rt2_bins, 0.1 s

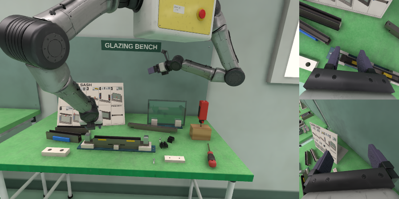R 329 -115 366, 85 40 -34, 42 -91 0, 94. L 164 321 119, 67 -21 -71, -29 -96 1, 47. Base. Camera -591 440 455, 84 -48 -26, -49 -87 4

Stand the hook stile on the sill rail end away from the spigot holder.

0 128 128 128 128 128 128 0 137 134 129 128 133 141 128 128 128 128
